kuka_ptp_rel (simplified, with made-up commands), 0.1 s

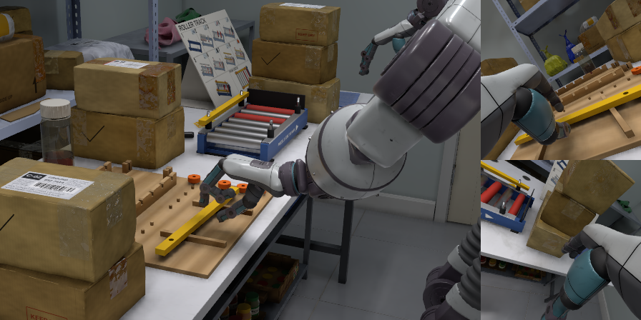R joints -19 22 52 138 44 -81 5, 304 -562 167, 0 0 -100, 94 -34 0, 119, tips 21 -14 152, 30 130 154, 6 130 155. L joints 57 73 -95 124 -45 -61 121, 542 316 59, 59 -3 -81, -81 -4 -59, 12, tips 21 -35 153, 23 -81 155, 9 -54 93. Torso joints 514. Base. Camera 146 1513 617, 26 -90 -34, -96 -29 3

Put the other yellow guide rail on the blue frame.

L: PTP_REL {A1 2.30, A2 0.36, A3 0.27, A4 0.75, A5 7.32, A6 1.72, A7 -5.04}
L: GRIP(11.7)
